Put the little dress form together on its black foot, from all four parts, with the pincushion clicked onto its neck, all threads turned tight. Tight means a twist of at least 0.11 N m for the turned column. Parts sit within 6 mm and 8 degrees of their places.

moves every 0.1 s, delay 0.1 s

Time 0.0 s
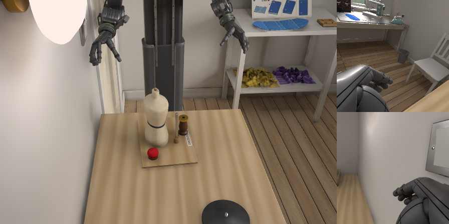C536 R451641530534572440437470428081t513490603i518589604m503590605r489590602l476588586e442641644 L572652582472562427404486525081t513510603i518411604m503411605r489410602l476412586e567627696

hold
R500500501 B500501499
B500505495
B501511490
L502500501 B501517484
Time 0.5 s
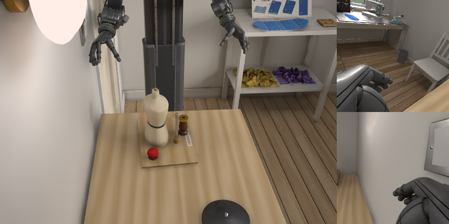C536 R451641531533572439436470429081t513490603i518589604m503590605r489590602l476588586e444641645 L572652581471562427405486527081t513510603i518411604m503411605r489410602l476412586e570628695

B501522480
B502526475
B503531470
B503536465
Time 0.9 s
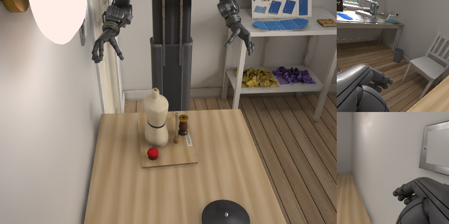C536 R453641535529572437431470434081t513490603i518589604m503590605r489590602l476588586e454641650 L577652578466562429407486533081t513510603i518411604m503411605r489410602l476412586e583627691

B503541461
R502499500 B504546457
L502500501 B505550453
B505554449
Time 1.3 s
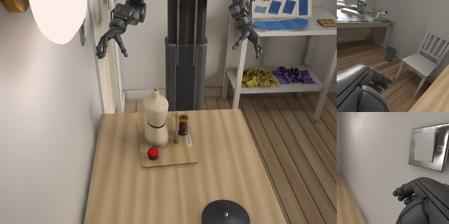C536 R457641545520572434422470444081t513490603i518589604m503590605r489590602l476588586e472641657 L586652568456562435412486546081t513510603i518411604m503411605r489410602l476412586e605627681

B505557446
B506560443
B507562440
B507565437
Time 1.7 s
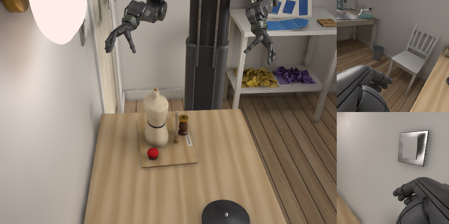C536 R463641553510572431415470456081t513490603i518589604m503590605r489590602l476588586e497641662 L594652558447562442420486558081t513510603i518411604m503411605r489410602l476412586e632627664

B507568436
B507570434
B508570433
B508571432
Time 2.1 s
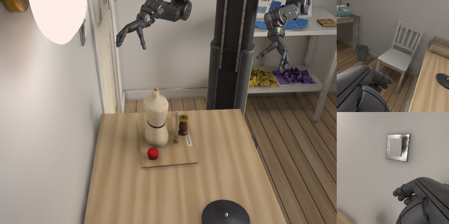C536 R472641563496572431408470474081t513490603i518589604m503590605r489590602l476588586e526641664 L602652542437562454433486573081t513510603i518411604m503411605r489410602l476412586e659627639

B508572431
B508572431
B508572431
B508571432
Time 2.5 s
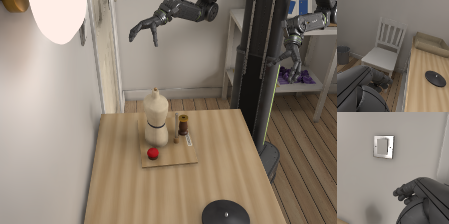C536 R484641571482572433405470493081t513490603i518589604m503590605r489590602l476588586e557641659 L606652524429562467449486585081t513510603i518411604m503411605r489410602l476412586e682627608

B508570433
B508568435
B507567437
B507565439
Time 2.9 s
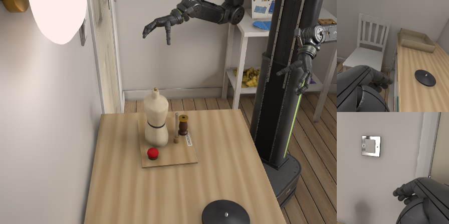C536 R496641576470572438405470511081t513490603i518589604m503590605r489590602l476588586e585641648 L607652507424562482466486593081t513510603i518411604m503411605r489410602l476412586e698627574

B506562441
B506558444
B505555447
B505552451
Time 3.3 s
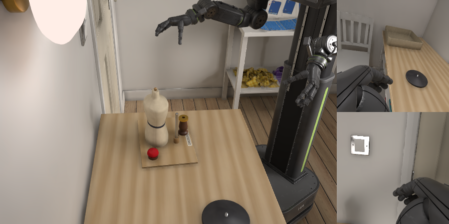C536 R507641579460572444409470527081t513490603i518589604m503590605r489590602l476588586e607641635 L606652492422562495482486597081t513510603i518411604m503411605r489410602l476412586e706627543

B504548454
B504543459
B503539463
B503534467
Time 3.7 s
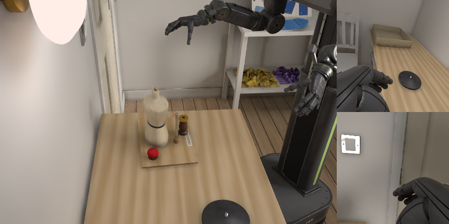C536 R516641580453572449413470538081t513490603i518589604m503590605r489590602l476588586e622641623 L602652481422562505495486599081t513510603i518411604m503411605r489410602l476412586e709627520

B502529472
B502524477
B501520482
B501514487
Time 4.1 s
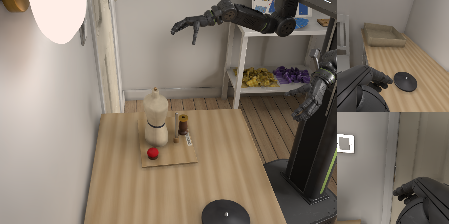C536 R520641580450572453416470544081t513490603i518589604m503590605r489590602l476588586e629641615 L600652475422562510502486599081t513510603i518411604m503411605r489410602l476412586e709627506

B500508492
B501504496
B503507494
B509516487
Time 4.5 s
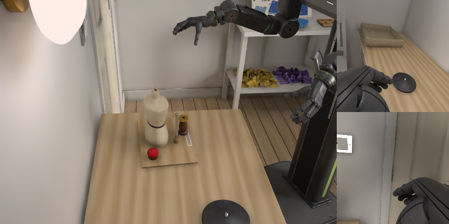C536 R521641580449572454416470546081t513490603i518589604m503590605r489590602l476588586e631641613 L599652474422562512504486599081t513510603i518411604m503411605r489410602l476412586e708627502

B515528477
B521539469
B525547462
B529553457
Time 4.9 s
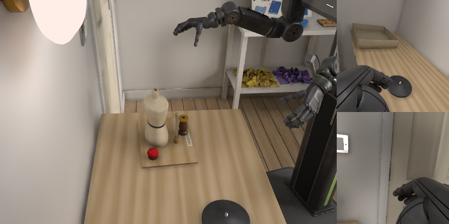C536 R522641575445572458421470553081t513490603i518589604m503590605r489590602l476588586e633641598 L590652462424562518512486598081t513510603i518411604m503411605r489410602l476412586e701627481

B531556453
B532557452
B531556453
B529552457
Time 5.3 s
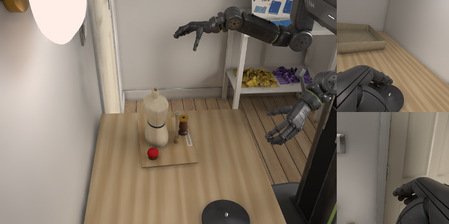C536 R520641567440572466429470563081t513490603i518589604m503590605r489590602l476588586e635641575 L572652446427562529525486596081t513510603i518411604m503411605r489410602l476412586e685627449

B526547461
B522539467
B516530475
B510519485
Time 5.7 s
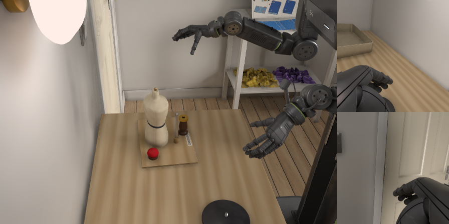C536 R518641560437572473435470570081t513490603i518589604m503590605r489590602l476588586e634641558 L558653435430562536535485593081t513510603i518411604m503411605r489410602l476412586e671627428

B504508493
hold
hold
hold
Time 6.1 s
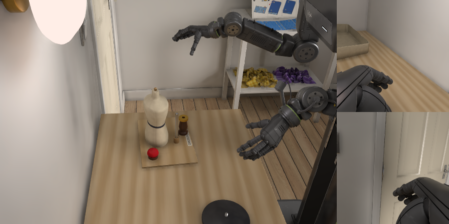C536 R519641561436572473436470571081t513490603i518589604m503590605r489590602l476588586e634641556 L557652436431562537536486592081t513510603i518411604m503411605r489410602l476412586e670627426

hold
hold
R500501498 L500502499
R501506500e500506500 L501506500e500506500
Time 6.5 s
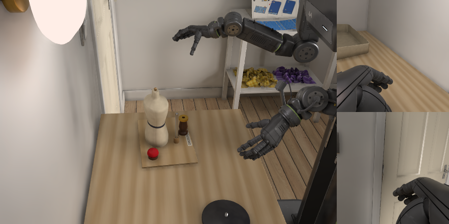C536 R519641561436572473436470571081t513490603i518589604m503590605r489590602l476588586e633641556 L557652435431562537536486592081t513510603i518411604m503411605r489410602l476412586e670627426

R501514501e500514500 L501513501e500514500
R501522501e500522500 L501522501e500522500
R500530500e501526499 L500530500e500527501
R500533500e502528499 L500533500e501528502
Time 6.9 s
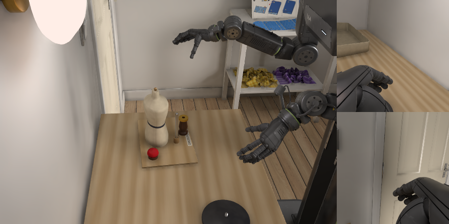C536 R519647561436572473436470571081t513490603i518589604m503590605r489590602l476588586e634646556 L557658435431562537536486592081t513510603i518411604m503411605r489410602l476412586e670633426

R500532500e501528499 L500532500e500528501
R501529500e501528500 L501530500e500528501
R501528500e500528500 L501528500e500528500
R501527500e500528500 L501528500e500528500
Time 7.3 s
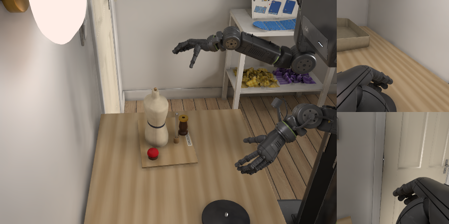C536 R519657561436572473436470571081t513490603i518589604m503590605r489590602l476588586e634655556 L557668435431562537536486592081t513510603i518411604m503411605r489410602l476412586e670642426

R500527500e500528500 L501527500e500528500
R500527500e500528500 L500528500e500528500
R500526500e499528500 L500526500e500528500
R501526500e500528500 L500526500e500528500
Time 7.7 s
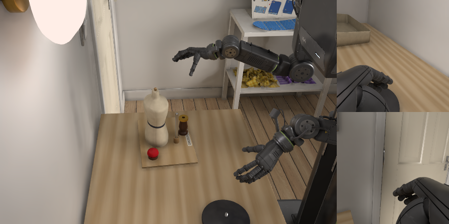C536 R519666561436572473436470571081t513490603i518589604m503590605r489590602l476588586e634664556 L557677435431562537536486592081t513510603i518411604m503411605r489410602l476412586e670650426

R501526500e500528500 L501526500e500528500
R501524500e499528501 L501524500e500528499
R500519500e498526502 L501519500e500525498
hold
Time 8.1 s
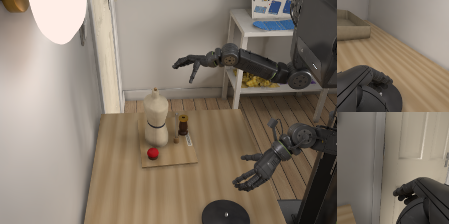C536 R519674561436572473436470571081t513490603i518589604m503590605r489590602l476588586e634672556 L557685435431562537536486592081t513510603i518411604m503411605r489410602l476412586e670659426

hold
hold
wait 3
R501500500i501500500r500491501l500498501
Rm501500500r500464495l502480506
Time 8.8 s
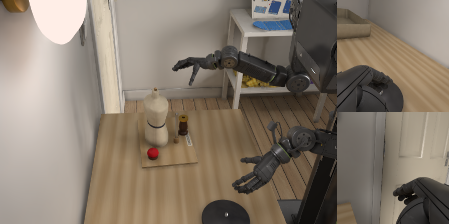C536 R519674561436572473436470571081t513490603i518589604m503590605r489590602l476588586e633674556 L557686435431562537536486592081t513510603i518411604m503411605r489410602l476412586e670661426

Ri502500500m502500500r502446473l505455497
Rr502455456l506448474
Rl504465460
hold
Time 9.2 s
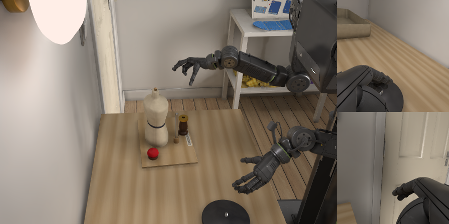C536 R519674561436572473436470571081t513490603i520589604m505590605r491533564l482533566e633674556 L557686435431562537536486592081t513510603i518411604m503411605r489410602l476412586e670661426

Rl500499486
Rr500500498l501500498
Rr500500498l501500498 Lm500501500
Li498500500m500516499r500509501l500502501
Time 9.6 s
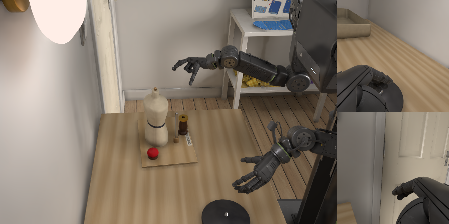C536 R519674561436572473436470571081t513489603i520589604m505590605r491533559l482532552e633674556 L557686435431562537536486592081t513510603i518411604m503411605r489410602l476412586e670661426

Rr500500498 Li497500500m500537488r500536496l502520506
Rl500500499 Li496500500m501548468r502554473l505545497
Li497500500m502537463r502546457l506552474
Rr500500499 Li498500500m502517472r502522461l504535460
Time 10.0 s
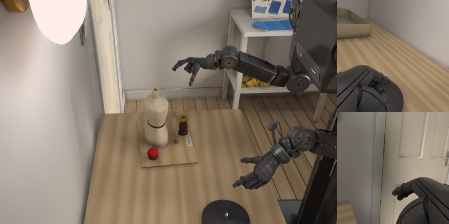C536 R519674561436572473436470571081t513489603i520589604m505590605r491533557l482532550e633674556 L557686435431562537536486592062t513510603i514411604m505462573r491466571l481464575e670661426

Lr501504479
Rr500501499 Lm500502494l500501486
Ri500499500 Li500501500m500500496r500500495l500499495
R498497496500499499500t500506501i500492501m500494500e495500506 L498499506499504500500t500494501i500506501
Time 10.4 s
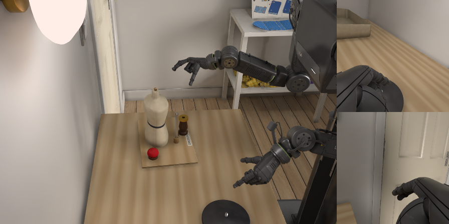C536 R519674561436572473436470571081t513489603i520589604m505590605r492534556l482532550e633674556 L557686435431562537536486592060t513511603i513412604m505464564r492467558l482468552e670661426

R493491489500497498500t500511501m500489500e488499515 L495498515498509500500t500489501i500511501
R487483479499493496500t500508501i500493501e474497527 L489496528496517500500t500488501i500508501m500500499
R481475470498489494500t500505500i500496500m500495500e460496529 L485494539494525501500i500507500
R476467463497485491500t500506501i500496500m500498500l500501500e446493529 L482493546492532501500t500495500i500506500
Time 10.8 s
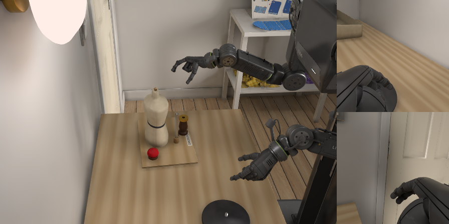C536 R516670556440574469431473567068t513499604i520580606m505579605r492534556l482532550e627674562 L555685442436563544549489587044t513499605i513422605m505463562r491467555l482467550e666662421

R473462459497482489500t500516501i500491501m500493500r500500498l500501498e434488526 L482492548491536501500t500494500i500507500
R471459456497479488500t499500500i501500500m500499500r500500499l500501500e427484519 L482492548491539500500t501478499i501522499m500500498r500499498l501500498
R471459454497478488500t500496499i500502500m500501500r501500500e423478513 L482493547491540500500t500494500i500507500m500500499r500499500l501500500
R470461451497478488500r500500501l500500501e422470515 L482493546491540500500t499503500i499496500m500500501r500500501
